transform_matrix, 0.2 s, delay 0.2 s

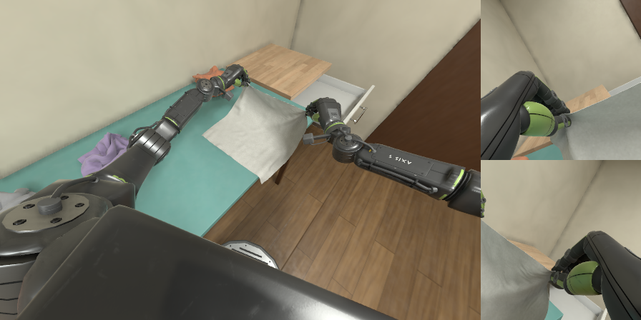R 642 -50 972, 67 37 -64, 63 17 76, 0, tips 18 45 124, 20 54 126, 4 44 124, -12 47 122, -27 49 109. L 757 235 968, 66 -38 -65, -63 19 -75, 0, tips 14 -39 126, 19 -53 126, 4 -49 126, -12 -47 121, -28 -49 109. Base. Head 20 55. Camera 92 25 1359, 54 20 -82, 34 -94 0
right matrix: -0.390 0.630 0.672 0.642 0.914 0.174 0.367 -0.050 0.114 0.757 -0.644 0.972; gripper: 0.000; thumb: 0.018 0.045 0.124; index: 0.020 0.054 0.126; middle: 0.004 0.044 0.124; ring: -0.012 0.047 0.122; little: -0.027 0.049 0.109
left matrix: -0.407 -0.634 0.657 0.757 -0.906 0.190 -0.378 0.235 0.115 -0.750 -0.652 0.968; gripper: 0.000; thumb: 0.014 -0.039 0.126; index: 0.019 -0.053 0.126; middle: 0.004 -0.049 0.126; ring: -0.012 -0.047 0.121; little: -0.028 -0.049 0.109
base: 0.000 0.000 0.000
head: 0.349 0.961

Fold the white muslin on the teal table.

right matrix: -0.378 0.678 0.631 0.612 0.918 0.188 0.348 -0.037 0.117 0.711 -0.693 0.975; thumb: 0.017 0.062 0.117; index: 0.020 0.041 0.121; middle: 0.005 0.042 0.123; ring: -0.012 0.048 0.122; little: -0.027 0.050 0.109
left matrix: -0.450 -0.667 0.593 0.724 -0.885 0.242 -0.399 0.251 0.123 -0.704 -0.699 0.971; thumb: 0.017 -0.062 0.117; index: 0.019 -0.039 0.121; middle: 0.005 -0.044 0.123; ring: -0.012 -0.048 0.122; little: -0.027 -0.049 0.109
